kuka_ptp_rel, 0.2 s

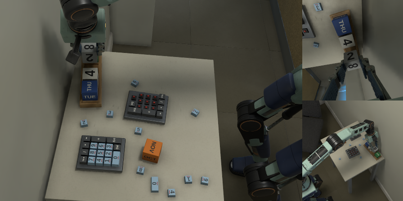R joints -6 65 4 53 -31 66 106, 701 -21 108, 4 -41 -91, 99 10 0, 39. Torso joints 381. Camera 564 632 800, -4 -58 -81, -100 -3 6

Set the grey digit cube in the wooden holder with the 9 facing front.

PTP_REL {A1 -0.03, A2 0.24, A3 -0.04, A4 -0.09, A5 -0.01, A6 -0.14, A7 0.07}
GRIP(30.0)
